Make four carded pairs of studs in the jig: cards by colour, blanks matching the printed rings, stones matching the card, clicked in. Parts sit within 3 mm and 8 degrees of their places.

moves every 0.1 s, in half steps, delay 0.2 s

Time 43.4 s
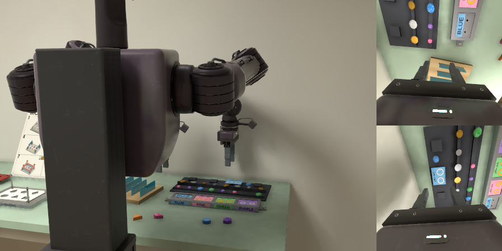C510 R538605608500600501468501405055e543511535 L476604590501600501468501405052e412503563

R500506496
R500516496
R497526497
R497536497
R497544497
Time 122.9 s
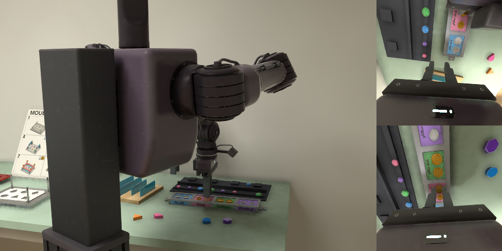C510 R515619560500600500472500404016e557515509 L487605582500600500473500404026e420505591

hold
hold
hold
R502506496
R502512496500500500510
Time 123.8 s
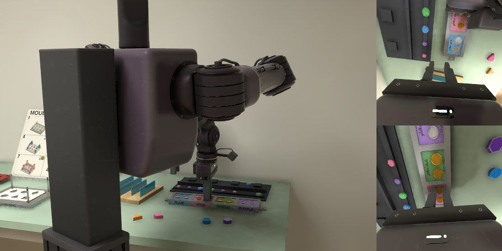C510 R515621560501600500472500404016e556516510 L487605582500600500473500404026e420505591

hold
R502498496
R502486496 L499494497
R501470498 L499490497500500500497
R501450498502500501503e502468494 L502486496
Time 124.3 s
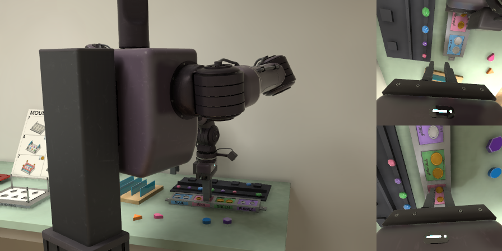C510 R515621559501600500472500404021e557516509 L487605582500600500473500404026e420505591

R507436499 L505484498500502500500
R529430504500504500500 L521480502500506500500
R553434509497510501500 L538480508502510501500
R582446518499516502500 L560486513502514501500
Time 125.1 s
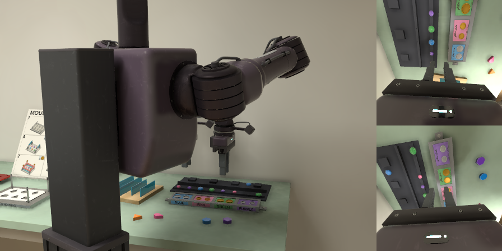C510 R535599564500600500460500408024e565504501 L502599585500600500460500408023e435502590

R544498508501508498500e500498500 L530496506501508498500e534496491
R519498502501504498500 L513496501501504498500
hold
hold
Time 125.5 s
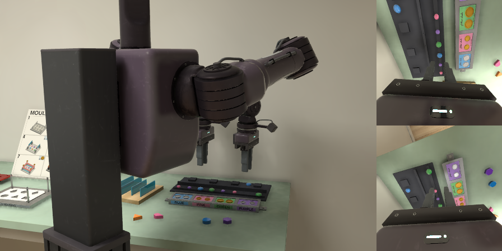C510 R549599568500600500452500412024e566504499 L512599588500600500452500412023e443501588

hold
hold
hold
hold
hold
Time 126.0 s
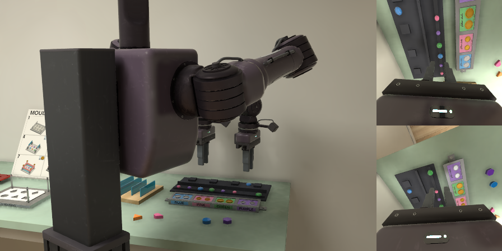C510 R549599568500600500452500412024e566504499 L512599588500600500452500412023e443501588

hold
B500500505
B499501520
L499500497 B498501537
B498501549
B498501549
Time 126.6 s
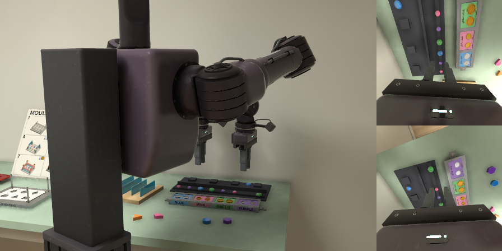C510 R544599572500600500457500410024e564504505 L505599590500600500457500410023e436501587

B498501540
B499500521
hold
hold
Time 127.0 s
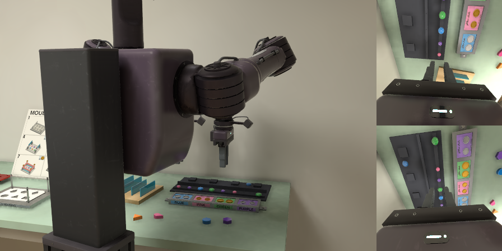C510 R529599582500600500468500405024e558504517 L489599595501600500468500405023e421501583

hold
hold
hold
hold
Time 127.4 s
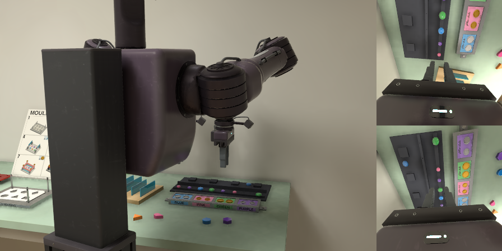C510 R530599581500600500467500405024e559504517 L490599594500600500468500405023e422501583

hold
hold
R502500496 L501500498
R499508497 L499508497
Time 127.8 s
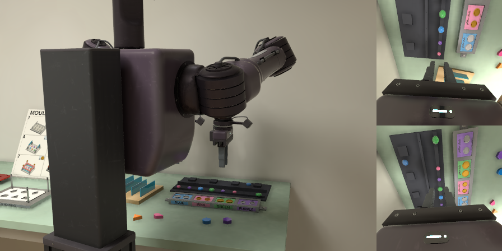C510 R530599581500600500468500405024e558504517 L490599595500600500468500405023e422501583

R499520497 L499520497
R499536497 L499534497
R501548498 L501546498
R501554498 L501554498
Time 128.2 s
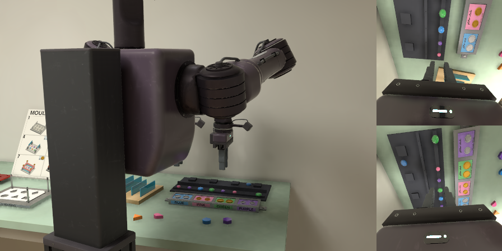C510 R530602581500600500468500405024e558505517 L490602594500600500468500405023e422502583

R501556498 L501558498
R499554497 L499554497
R499548497 L499548497
R499536497 L499536497e520518500
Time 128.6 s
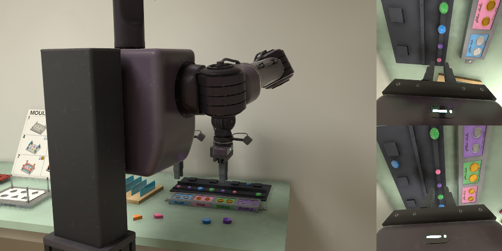C510 R530616581500600500468500405024e557514520 L490616595500600500468500405023e425511585

R499524497 L499522497
R499512497 L501510498
hold
L499498497
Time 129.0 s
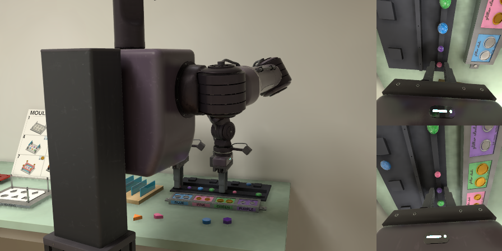C510 R530622581500600500468500405024e556518520 L490622595500600500468500405023e427513585

hold
R502498496500500500476 L501498498500500500477
L501498498
hold
R499498497
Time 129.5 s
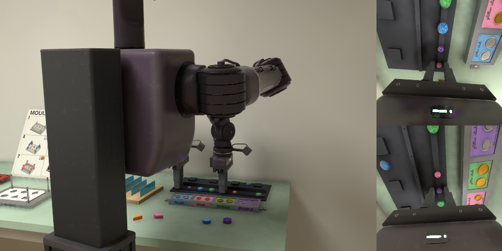C510 R530622581500600500468500405024e556518520 L490622595500600500468500405023e427513585

hold
hold
R501496498 L499496497
R501488498 L499488497
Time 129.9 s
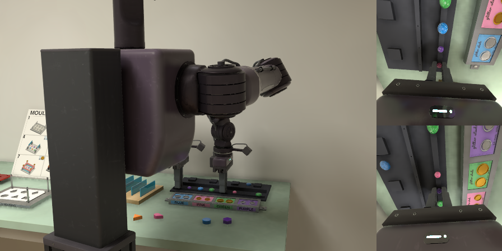C510 R530622581500600500468500405012e556518520 L490622595500600500468500405012e427513585

R499476497 L501476498
R500460496e504474495 L500460496
R504450491e508464491 L502448490
R512444472 L514444471500498500500
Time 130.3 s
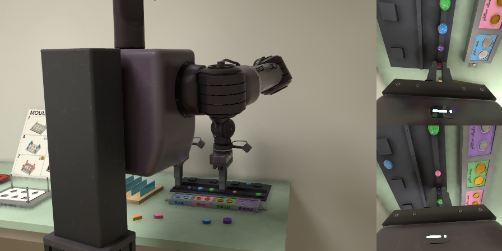C510 R530617581500600500468500405012e557515520 L490617594500600500468500405012e425511585

R519446450500498500500 L527446446
R532458426499496502500 L541458420501496503500
R541472409499496502500 L553470403
R543486405500496500500 L556486396500496500500e564500488
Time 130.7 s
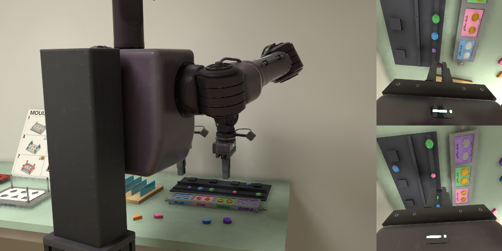C510 R534606572500600500469500405012e567506511 L495606584500600500470500405012e428506584

R538496412500496500500 L551496402e565500485
R528500434 L537498429498498499500e551506487
R515500461498498499500 L521498457498498499500
R503498482498498499500 L508500482
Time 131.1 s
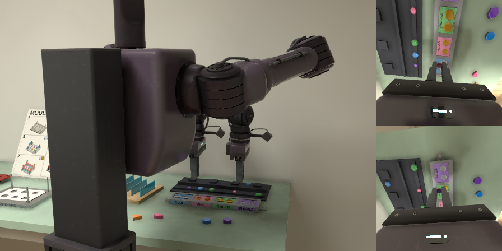C510 R543605553499600501471501404012e579504496 L507604564500600500472500404012e441506581

L498500495
hold
hold
R500508500 L498508499
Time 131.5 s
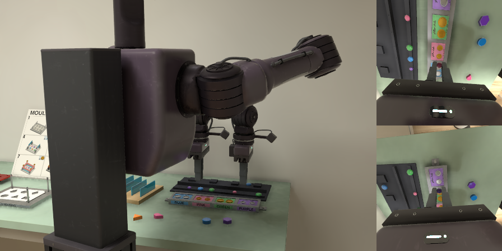C510 R543605551500600500472500404012e580504494 L508605561500600500472500404012e442506580

R500520500 L498520499
R498532499 L498532499
R496542498 L498540499
R498544499 L496544498
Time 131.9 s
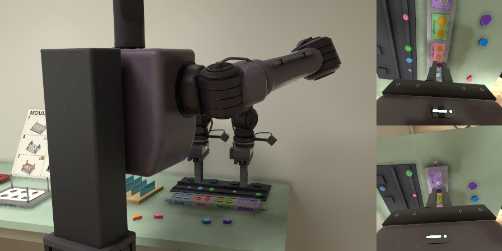C510 R543609551500600500472500404012e580506495 L508609561500600500472500404012e443509581

R498542499e493522517 L496544498
R498534499e494514513 L499534497
R498522499 L498522499
R497510497 L498510499
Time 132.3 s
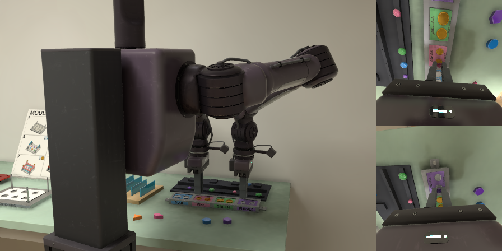C510 R543618551500600500472500404012e579511498 L508618561500600499472500404012e445514581

hold
R498498499
hold
hold
hold
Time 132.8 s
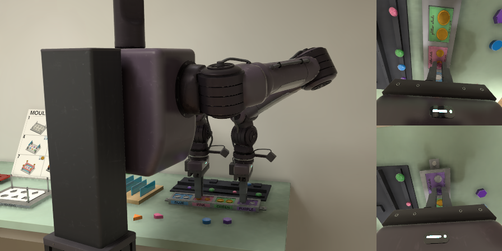C510 R543620551500600500472500404012e579512498 L508620561500600500472500404012e445515581

R497498501 L496500498
R496498500
hold
L498498499
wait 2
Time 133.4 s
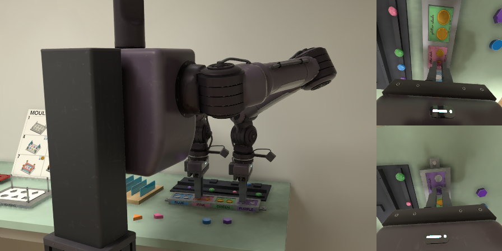C510 R543620551500600500472500404012e579512499 L508620561500600500472500404012e445515581

R498502499 L498502499
L498504499
R498504499 L498504499502500501500
R500502500500500500510 L498502499502500501510
R499500497500500500507 L498502499500500500507
R499500497
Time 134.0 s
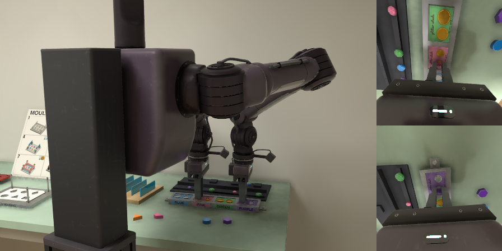C510 R543621551500600500472500404012e578512499 L508621561500600500472500404012e446516580

hold
L498496499
R498490499 L498490499
R498482499 L499484497
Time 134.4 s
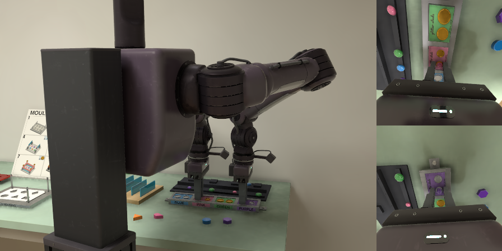C510 R543621551500600500472500404020e579512499 L508621561500600500472500404019e446516581

R498486499 L497488497
L496494498
hold
R498498499500500500481 L497498501500500500481
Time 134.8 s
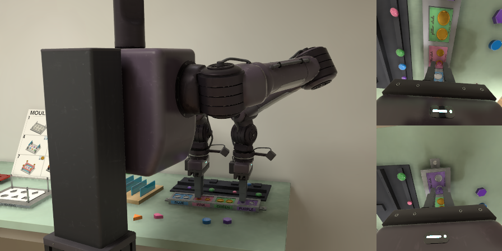C510 R543619551500600500472500404019e579511498 L508619561500600500472500404019e445515581

L498500499
hold
hold
hold
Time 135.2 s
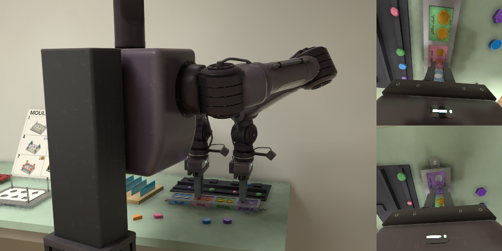C510 R543619552500600500472500404010e579511498 L508619561500600500472500404019e445515581

hold
R498500499
R498504499 L498504499
R497508497 L498508499
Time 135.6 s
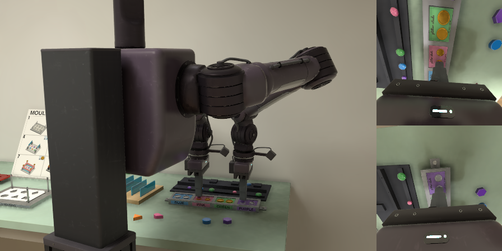C510 R543619552500600500472500404000e579511498 L508619561500600500472500404000e445515581

R498512499 L498512499e508504497
R498518499 L498516499
R499522497 L498524499
R499526497 L498526499
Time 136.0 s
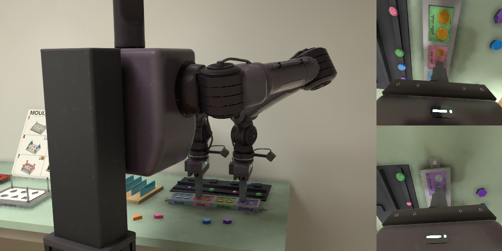C510 R543620552500600500472500404000e579512499 L508620561500600500472500404000e446515580

R499528497
L498528499
hold
hold
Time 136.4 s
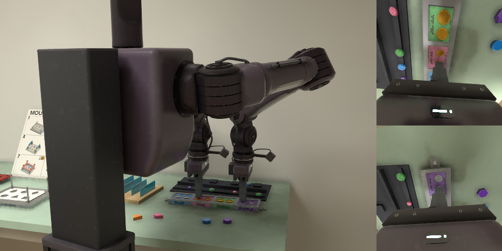C510 R543620552500600501472501404000e578512499 L508620561500600501472501404000e446515580

R499514497 L498514499
R499502497 L498500499
R499492497 L498490499
R497480497500500500526 L496480498501500498523
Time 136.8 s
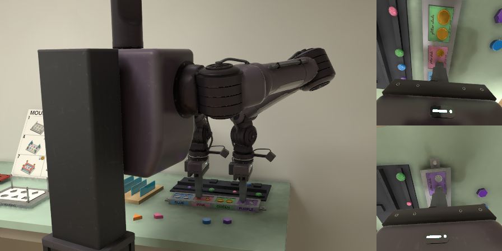C510 R543620552500600500472500404000e579512499 L508620561499600500472500404000e446515580

R495462496e500476496 L497462497
R496452498e497470497 L498452499500498500500
R502450512501498498500 L505452519500496500500
R507454525500494500500 L516454544500494500500
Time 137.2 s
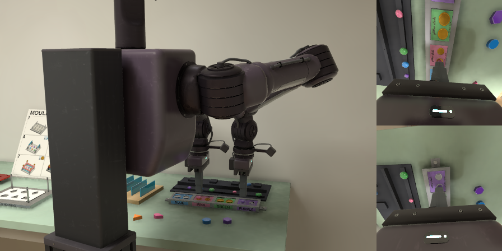C510 R543613552500600500472500404012e579508497 L508613562500600500473500404013e444511581

R511466540500492500500 L527464568500492500500e509480493
R514476549500490500500 L534476582500490500500e522488490
R515486550500488500500 L535488587500488500500e529500488
R513496545500488500500 L531496581500490500500
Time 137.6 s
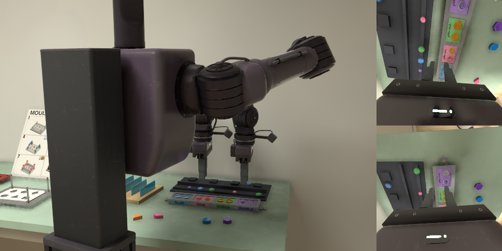C510 R546605560500600500478500402026e576504500 L514605576500600500479500402023e445507579

R510500533501492498500 L522498560501492498500
R505500519501496498500 L511498535
R501498507 L504498515502498501500
hold
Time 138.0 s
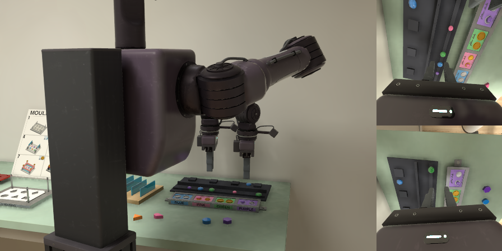C510 R548605568500600500484500401026e573504504 L519605590500600500484500401023e450508578

hold
L496500498
hold
hold
L496500498
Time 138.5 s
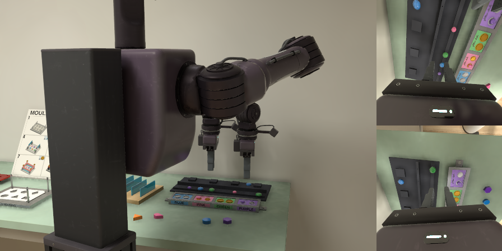C510 R549605568500600500485500401026e572504504 L519604590499600500485500401023e451508577

L496500498
L496500498
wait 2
B500500495
B500500481
B500500464
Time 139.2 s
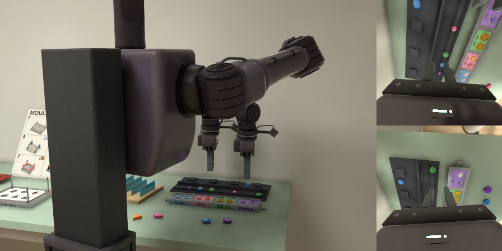C510 R549605568500600500484500401026e572504504 L519605590500600500485500401023e450508577

B500500452
B500499451
B500499461
B500500479
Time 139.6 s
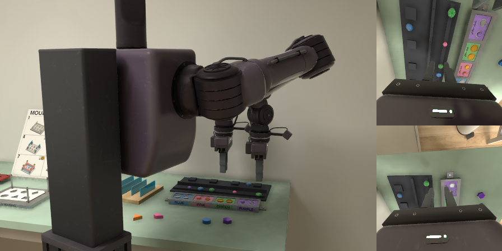C510 R561605555500600500471500404026e576504489 L535605581500600500472500404023e465509578

hold
hold
hold
hold
